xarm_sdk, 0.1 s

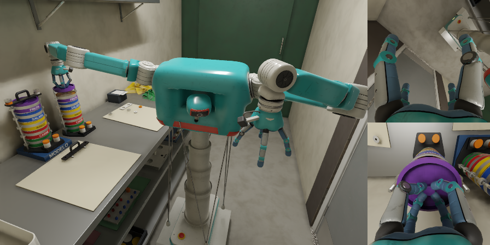R 50 -820 292, 0 0 -100, 69 -72 0, 14, tips 0 -13 121, 14 0 122, 0 14 122, -13 0 122. L 408 278 340, 0 0 -100, 0 -100 0, 126, tips 0 73 123, 73 0 123, 0 -73 123, -73 0 123. Base. Camera 959 226 696, -83 -28 -47, -32 95 0
right.set_servo_cartesian([50.2, -820.4, 291.9, 179.9, 0.2, 43.7])
right.set_gripper_position(95)
right.move_thumb(0.0, -13.1, 121.5)
right.move_index(14.5, 0.0, 121.7)
right.move_middle(0.0, 14.4, 121.9)
right.move_ring(-13.2, 0.0, 121.7)
left.set_servo_cartesian([407.7, 277.9, 340.4, 180.0, 0.1, -0.1])
left.set_gripper_position(850)
left.move_thumb(0.0, 72.7, 123.1)
left.move_index(72.8, 0.0, 123.1)
left.move_middle(0.0, -72.8, 123.1)
left.move_ring(-72.8, 0.0, 123.1)
base.move(0.0, 0.0, 0.0)

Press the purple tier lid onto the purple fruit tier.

right.set_servo_cartesian([49.9, -820.6, 278.4, 179.8, 0.2, 43.7])
right.set_gripper_position(0)
right.move_thumb(0.0, 14.9, 100.5)
right.move_index(-24.4, 0.0, 84.9)
right.move_middle(1.0, -24.6, 84.9)
right.move_ring(24.7, 0.0, 85.8)
left.set_servo_cartesian([407.4, 278.1, 340.5, 180.0, 0.0, -0.1])
base.move(0.1, 0.0, 0.0)
